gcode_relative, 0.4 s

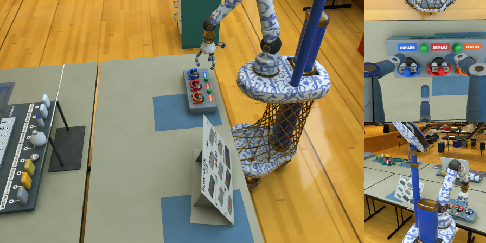R 396 -79 985, 2 3 -100, 51 86 4, 80, tips 0 -48 147, 41 24 147, -42 24 147. Base. Camera 707 1480 2166, -7 -68 -73, -99 12 -1

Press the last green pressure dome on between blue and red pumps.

M2
